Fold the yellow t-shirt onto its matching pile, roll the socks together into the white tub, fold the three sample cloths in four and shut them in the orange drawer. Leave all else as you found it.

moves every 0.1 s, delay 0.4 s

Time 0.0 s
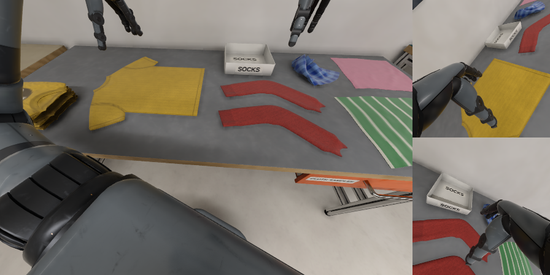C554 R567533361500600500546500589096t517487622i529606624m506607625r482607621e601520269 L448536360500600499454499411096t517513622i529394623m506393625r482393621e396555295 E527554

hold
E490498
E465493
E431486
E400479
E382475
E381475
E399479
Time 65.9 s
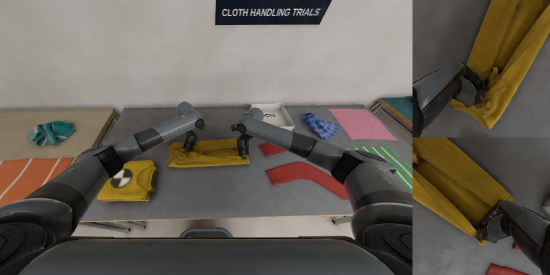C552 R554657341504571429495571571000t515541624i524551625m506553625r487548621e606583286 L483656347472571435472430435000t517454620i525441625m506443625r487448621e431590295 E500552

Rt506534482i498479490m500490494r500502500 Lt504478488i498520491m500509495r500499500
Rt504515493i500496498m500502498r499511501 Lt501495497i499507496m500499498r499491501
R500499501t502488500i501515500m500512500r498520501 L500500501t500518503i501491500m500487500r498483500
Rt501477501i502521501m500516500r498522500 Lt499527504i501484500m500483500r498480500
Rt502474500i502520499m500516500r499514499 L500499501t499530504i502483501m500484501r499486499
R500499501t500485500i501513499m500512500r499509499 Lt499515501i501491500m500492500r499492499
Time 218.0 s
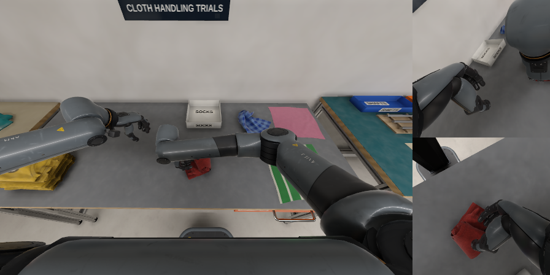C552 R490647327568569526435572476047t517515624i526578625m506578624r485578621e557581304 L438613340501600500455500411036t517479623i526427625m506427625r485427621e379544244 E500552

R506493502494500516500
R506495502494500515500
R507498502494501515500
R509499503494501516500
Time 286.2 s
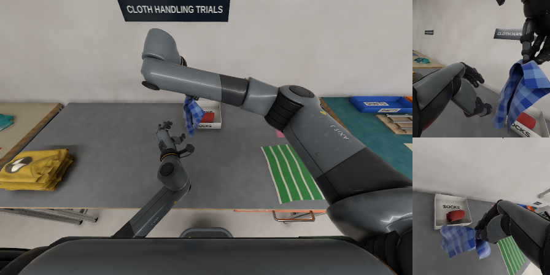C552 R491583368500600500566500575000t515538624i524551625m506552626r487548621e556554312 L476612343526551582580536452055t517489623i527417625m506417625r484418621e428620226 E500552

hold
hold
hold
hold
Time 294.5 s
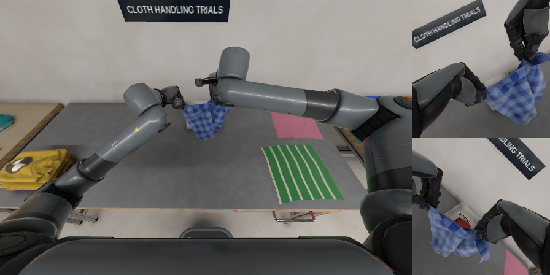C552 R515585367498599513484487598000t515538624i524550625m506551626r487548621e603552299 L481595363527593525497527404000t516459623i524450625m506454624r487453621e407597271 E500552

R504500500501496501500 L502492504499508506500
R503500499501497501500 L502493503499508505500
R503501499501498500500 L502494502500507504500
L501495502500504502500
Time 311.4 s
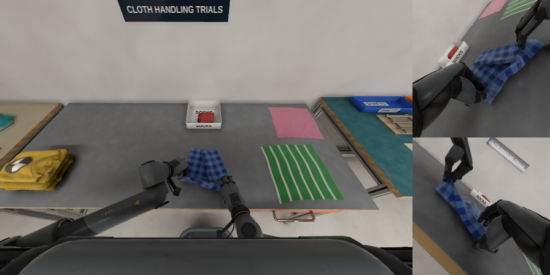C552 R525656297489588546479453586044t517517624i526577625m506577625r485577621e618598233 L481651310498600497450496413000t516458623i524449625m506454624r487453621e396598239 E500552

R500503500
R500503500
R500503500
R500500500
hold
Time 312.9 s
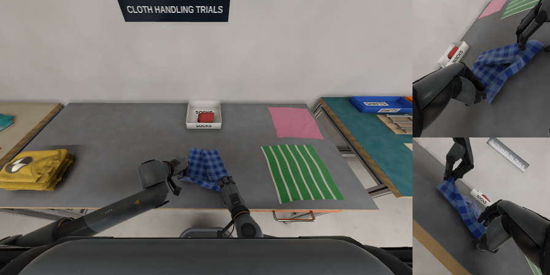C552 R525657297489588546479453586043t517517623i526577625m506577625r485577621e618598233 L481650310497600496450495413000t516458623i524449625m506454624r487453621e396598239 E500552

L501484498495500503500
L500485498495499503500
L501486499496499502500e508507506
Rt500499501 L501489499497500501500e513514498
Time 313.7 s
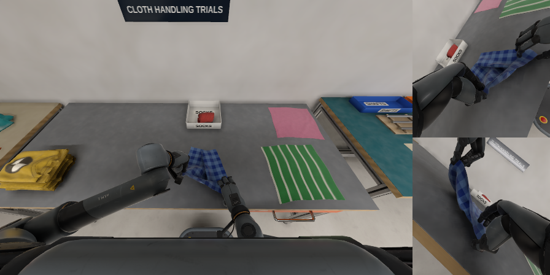C552 R525657297489588546479453586044t517516623i526577625m506577625r485577621e618598232 L481637307491598483452481415000t516458623i524449625m506453624r487453621e397599248 E500552

hold
Rt500498500
hold
R499500501t499498499
R499500502
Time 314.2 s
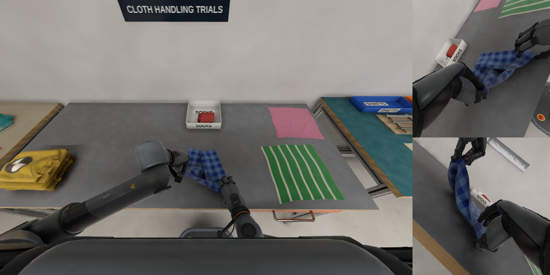C552 R525657297489588546479453586043t517517624i526577625m506577625r485577621e618598233 L481636307490598482452479415000t516458623i524449625m506453624r487453621e400601247 E500552

R499500504
R498500506t500499500
R498500507
R498500507
R498500507
R498500506t501500500
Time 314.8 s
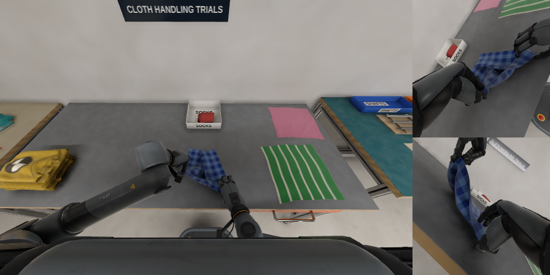C552 R525657298489588545479453586045t516515623i526577625m506577625r485577621e618599233 L481636307490598482452479415000t516458623i524449625m506453624r487453621e400601247 E500552

R499500504
R499500502t501501500
hold
R500500500
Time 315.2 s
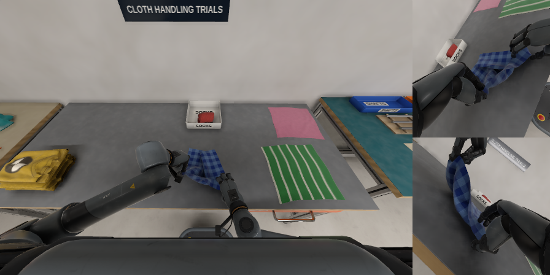C552 R524657301489588546479453586045t516515623i526577625m506577625r485577621e617600234 L481636307490598482452479415000t516458623i524449625m506453624r487453621e400601247 E500552

Rt500501500
Rt500503500i500497500m500497500r500497500
Rt500505500i500495500m500495500r500495500
R501500499i500495500m500495500
R501501499t500504500i500495500m500495500r500496500
R500501499t500504500i500495500m500495500r500496500
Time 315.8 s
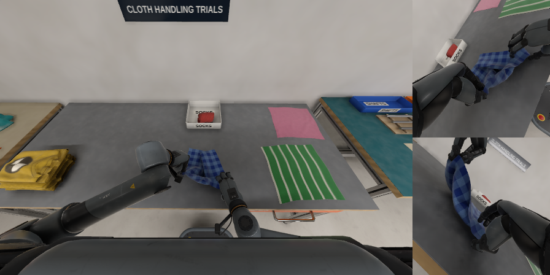C552 R524657302489588546479453586044t517516623i526577625m506577625r485577621e617600235 L481636307490598482452479415000t516458623i524449625m506453624r487453621e400601247 E500552

R500501499i500495500m500495500r500496500
Rt500504500i500495500m500495500r500496500
R501501499t500504500i500495500m500495500r500496500
Ri500495500m500495500r500496500
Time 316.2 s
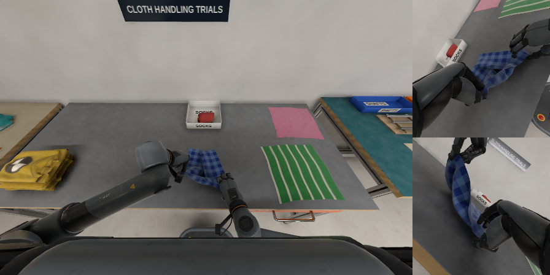C552 R524657302489588546479453586033t517521623i526570625m506570625r485571621e617600235 L481636307490598482452479415000t516458623i524449625m506453624r487453621e400601247 E500552

R500500499t499504500i499495500m500495500r500496500
R500500499t499504500i499495500m500495500r500496500
R500501499t500504500i499494500m500495500r500496500
R501501499t500504500i499494500m500495500r500496500
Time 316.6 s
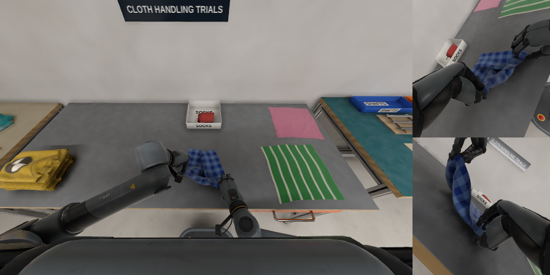C552 R524658301489588546479453586022t517526623i525564625m506564625r486566621e617600234 L481636307490598482452479415000t516458623i524449625m506453624r487453621e400601247 E500552

R501501499t500504500i499494500m500495500r500496500
Rt500504500i499494500m500494500r500496500
R500500499t500504500i499493499m500494500r500496500
Rt500505500m500494499r500496500
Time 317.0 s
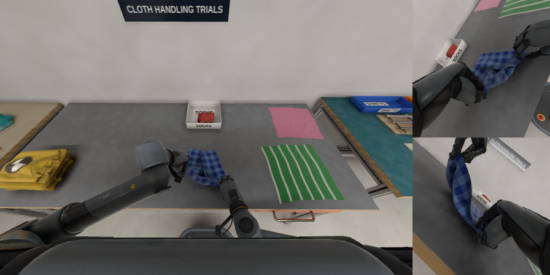C552 R524658301489588546479453586011t517530623i524557625m506558625r486561621e617600234 L481636307490598482452479415000t516458623i524449625m506453624r487453621e400601247 E500552

Rt500505500m500495500r500495500
Rt500505500m500497500r500495500
Rt500506500r500495500
Rt500507499r500495500
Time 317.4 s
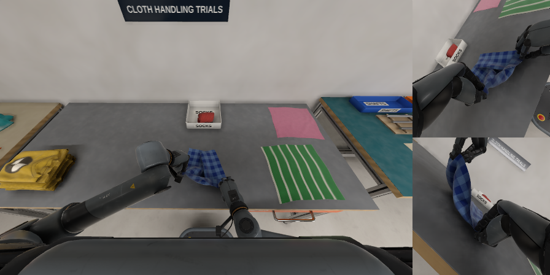C552 R524658301489588546479453586000t517535623i524550625m506551625r487556621e617600234 L481636307490598482452479415000t516458623i524449625m506453624r487453621e400601247 E500552

Rt500508499
Rt501510498i500498499m500497498
Rt503521492i499489496m500493496
Rt505533484i498481491m500489493
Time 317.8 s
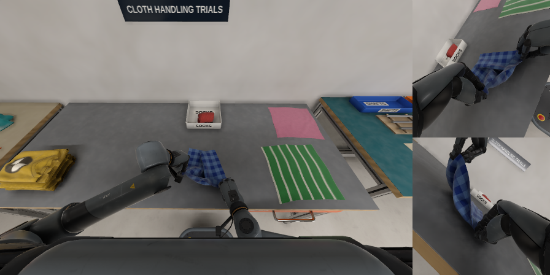C552 R524658301489588546479453586000t516537625i524549624m506549626r487551621e617600234 L481636307490598482452479415000t516458623i524449625m506453624r487453621e400601247 E500552

Rt506538478i498478488m500487492
Rt507537479
Rt507536480
R500499500i498479489
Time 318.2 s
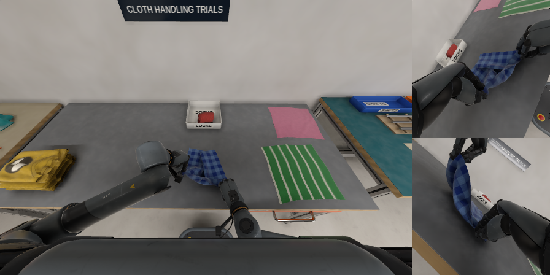C552 R524658301489588546479453586000t516541624i524549624m506549626r487548621e617600234 L481636307490598482452479415000t516458623i524449625m506453624r487453621e400601247 E500552

R500496500
R500493501
R500491501499500499500
R500490502498500499500
R499489503496500499500
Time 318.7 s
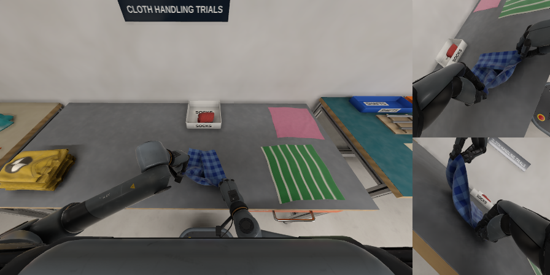C552 R524658301489588546479453586000t515542624i524548624m506550625r487548621e617600234 L481636307490598482452479415000t516458623i524449625m506453624r487453621e400601247 E500552

R499488504495500499500
R499488505495500499500
R499490505495500498500
R499492505495500498500
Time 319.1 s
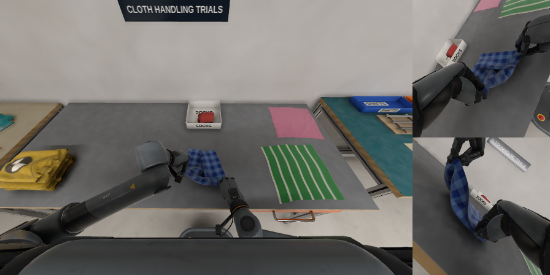C552 R524654301490589544479455587000t515542624i524548624m506550625r487548621e618599234 L481636307490598482452479415000t516458623i524449625m506453624r487453621e400601247 E500552

R499493504495500499500
hold
hold
hold
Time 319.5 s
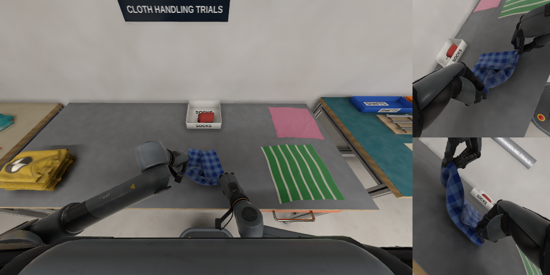C552 R524650303491592537478462590000t515542623i524548624m506550625r487548621e618599236 L481636307490598482452479415000t516458623i524449625m506453624r487453621e400601247 E500552

R501495504498500499500e502497507 L500498503501500500500
R502489508497500499500e503495511 L500496507502499499500
R503484512496500499500 L500494510502498498500
R504482513494500499500 L500493510503498498500
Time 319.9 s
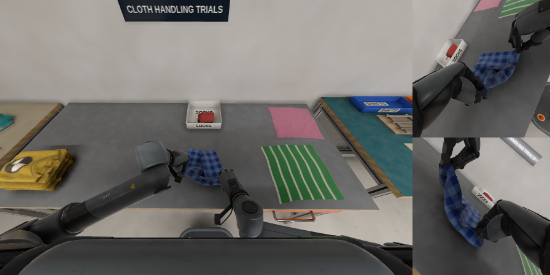C552 R524648304492594533478466591000t515543623i524548624m506550625r487548621e618599237 L481636307490598482452479415000t516458623i524449625m506453624r487453621e400601247 E500552

R505479514493500499500 L500492511504497499500
R505479515493500498500 L500491512504497498500
R505478516494500498500 L500491512504497498500
R505478516494500498500 L500492512504497498500
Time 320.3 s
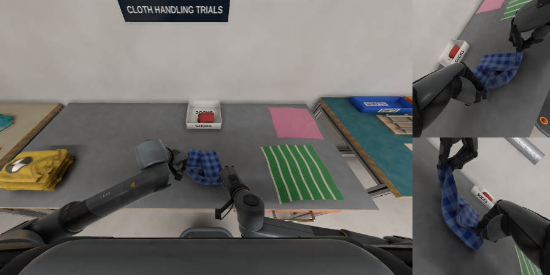C552 R525644306493595529478470593000t515543623i524548624m506550625r487548621e619597241 L481634310492598484453482414000t516458623i524449625m506453624r487453621e400601248 E500552

R504479515494500498500e496502512 L500492511503498498500
R503480513494500498500e482524493 L500493510503498498500
R503483511494500499500e476532485 L500494509503498499500
R504487508496501499500e480524491 L499495507503498499500
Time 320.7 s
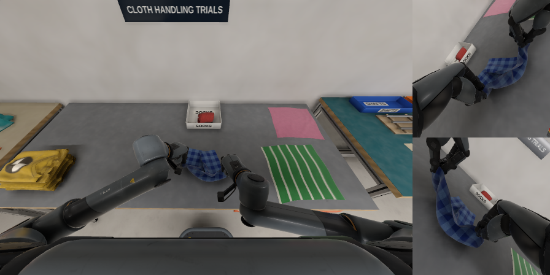C552 R527636313495598519477480595000t515543623i524548624m506550625r487548621e620594248 L481631315495599489456488411000t516458623i524449625m506454624r487453621e401602249 E500552

R503493505498501499500e489512498 L499497504
hold
hold
hold
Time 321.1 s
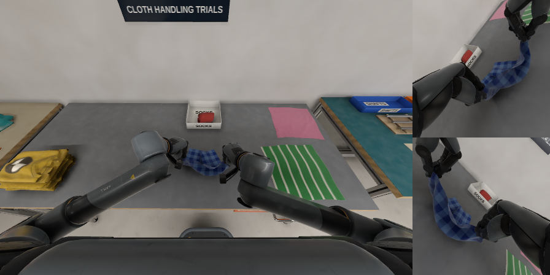C552 R529627318497599510476490597000t515543623i524548624m506550625r487548621e614601247 L481628320497600494459493409000t516458623i524449625m506454624r487453621e401602250 E500552

hold
hold
hold
hold
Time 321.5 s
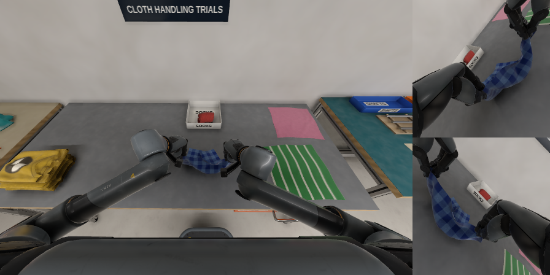C552 R529625319498600508477492597000t515543623i524548624m506550625r487548621e611604247 L481627321498600495460495409000t516458623i524449625m506454624r487453621e401602251 E500552

hold
hold
hold
R500493504e493507500 L500493504
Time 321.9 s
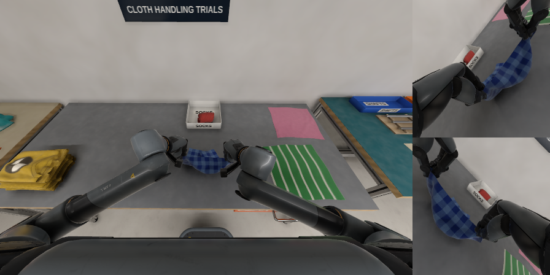C552 R529625319498600508477491597000t515543623i524548624m506550625r487548621e611604247 L481627321498600495460495409000t516458623i524449625m506454624r487453621e401602251 E500552

R501486509e486512502 L500486508501499500500
R501481512499500500500e486510509 L500481511
R501479514e490504517 L500479513501499499500
R502477516499500499500 L500477516501499499500
R502476518 L500476517502499500500
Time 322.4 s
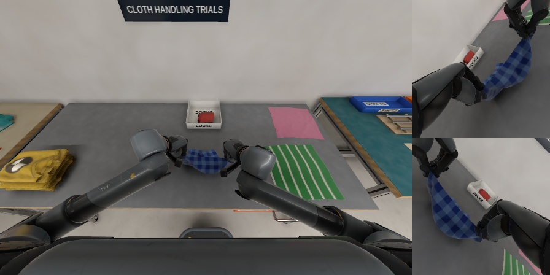C552 R529624320498600508477491597000t515543623i524548624m506550625r487548621e610605247 L481626322498600495460495409000t516458623i524449625m506454624r487453621e402602252 E500552

R502475520499500500500 L500475519502498500500
R502474521 L500474520502498499500
R502474523 L500474522502499499500
R502475524 L500475523502499499500
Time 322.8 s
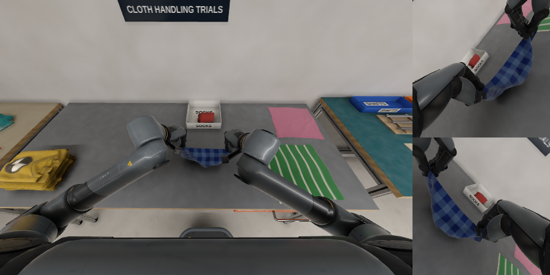C552 R530615326499600507477493597000t515543623i524548624m506550625r487548621e606607253 L481617327499600496461496408000t516458623i524449625m506454624r487453621e403601258 E500552

R502477525 L500477525502499499500
R502477526 L500478526503499499500
R502478527 L501479526503499499500
R502480527 L500479526503499499500
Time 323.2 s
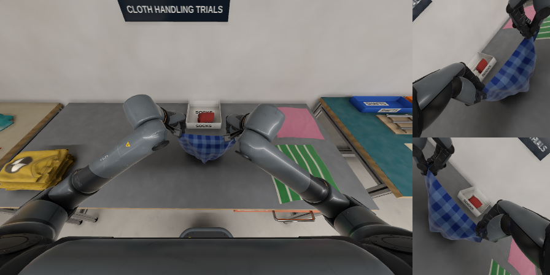C552 R531604335499600506477494597000t515543623i524548624m506550625r487548621e602605265 L481606336500600499463499407000t516458623i524449625m506454624r487453621e406598268 E500552

R502482527501500500500 L500481525503499499500
R501483526502500500500 L501483524503499499500
R501484524502500501500 L501484523502499499500
R501487522 L500486522502499499500
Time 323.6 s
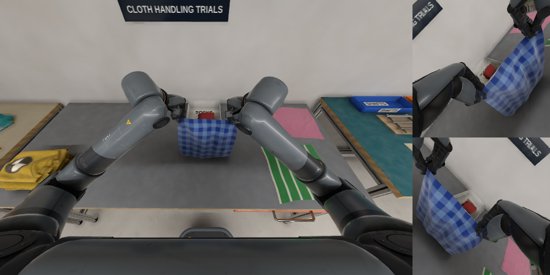C552 R532595346499600506477494597000t515543623i524548624m506550625r487548621e598601276 L481597348501600503464503407000t516458623i524449625m506454624r487453621e409594277 E500552

R501489520502500500500 L500489520502499499500
R501491516502500500500 L500491516502499499500
R501495509 L500495509
hold
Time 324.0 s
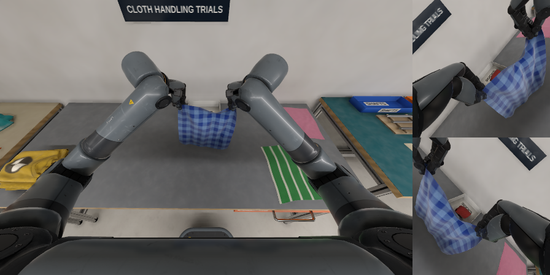C552 R532587357498600507477493597000t515543623i524548624m506550625r487548621e595596284 L481589359502600506466506406000t516458623i524449625m506454624r487453621e413590285 E500552

L500500499501500500500
hold
L500500500
hold
